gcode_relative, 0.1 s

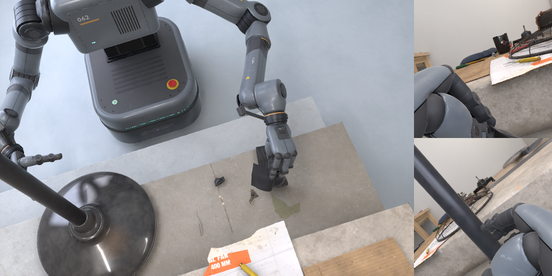R 542 -269 221, 35 92 -18, 94 -34 9, 96, tips 17 -13 122, 29 106 124, 6 107 125, -18 107 121. L 718 324 176, 53 -30 -79, -85 -15 -51, 0, tips 16 -40 124, 24 -50 125, 6 -47 124, -14 -43 56. Camera 1102 163 1302, -44 1 -90, 27 95 -12

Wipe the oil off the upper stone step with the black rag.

T2 G91 G1 X10.7 Y-0.2 Z-17.8 A-0.4 B-0.2 C0.3 S0.0
